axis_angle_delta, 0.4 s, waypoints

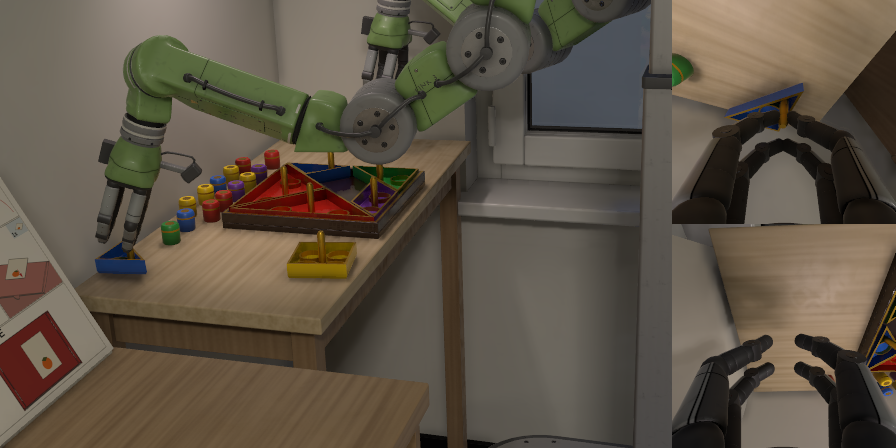R 445 -336 854, 17 0 -98, 0 100 0, 24, tips 18 -20 146, 18 20 146, -18 20 146, -18 -20 146. L 633 303 800, 32 12 -94, -34 94 0, 4, tips 18 9 146, 18 -11 146, -18 -6 145, -18 4 145. Base. Camera -202 1566 1340, 35 -87 -34, -94 -35 -6

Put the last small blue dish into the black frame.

right position: 0.0 0.0 0.0; gripper: 2.4; thumb: 0.0 0.0 0.0; index: 0.0 0.0 0.0; middle: 0.0 0.0 0.0; ring: 0.0 0.0 0.0
left position: -2.6 -4.0 5.8; rotation: 0.01 -0.01 -1.00 6.5; gripper: 0.0; thumb: 0.0 -2.2 -1.2; index: 0.0 3.2 -1.9; middle: 0.0 2.8 -1.8; ring: 0.0 -2.8 -1.8
base: 0.0 0.0 0.0
